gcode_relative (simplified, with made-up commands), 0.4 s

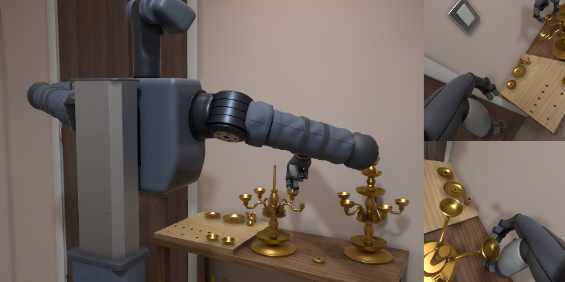R 564 -239 188, -3 0 -100, 88 48 -3, 36, tips 15 21 124, 24 72 125, 6 72 125, -10 42 56, -22 42 51. L 460 220 343, 0 0 -100, -86 50 0, 47, tips 15 -16 124, 24 -78 126, 7 -77 125, -10 -40 66, -22 -39 59. Base. Camera -876 -654 529, 89 45 -12, 45 -89 0

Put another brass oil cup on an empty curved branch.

T1 G91 G1 X0.0 Y0.0 Z0.0 A0.0 B0.0 C0.0 S40.2
T1 M100 (thumb) -0.7 -10.1 1.2
T1 M100 (index) 0.9 6.5 0.0
T1 M100 (middle) 0.0 5.2 1.1
